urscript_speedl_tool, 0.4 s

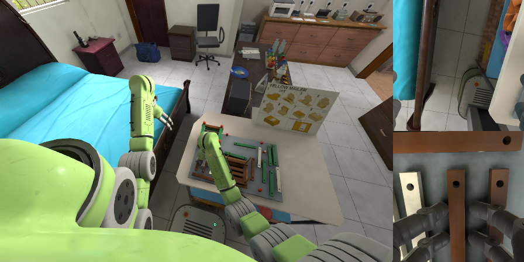R 53 755 305, 0 100 0, -96 0 27, 22, tips 19 -18 146, 18 20 147, -18 18 147, -18 -18 147. L -213 567 443, 0 100 0, 100 0 -9, 126, tips 18 74 147, 18 -74 147, -18 -74 147, -18 74 147. Base. Camera 781, 0 81 58, 100 0 0

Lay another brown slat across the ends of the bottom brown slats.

speedl(in_tool([-0.001, -0.002, 0.000, 0.00, 0.00, 0.00]), a=5) # right
rq_move(255) # right
set_thumb([0.000, 0.016, -0.006]) # right
set_index([0.000, -0.022, -0.010]) # right
set_middle([0.000, -0.025, -0.009]) # right
set_ring([0.000, 0.027, -0.009]) # right
speedl(in_tool([0.000, -0.001, 0.000, 0.00, 0.00, 0.00]), a=5) # left
rq_move(0) # left
set_thumb([0.000, 0.000, 0.000]) # left
set_index([0.000, 0.000, 0.000]) # left
set_middle([0.000, 0.000, 0.000]) # left
set_ring([0.000, 0.000, 0.000]) # left
set_base([0.000, 0.000, 0.000])
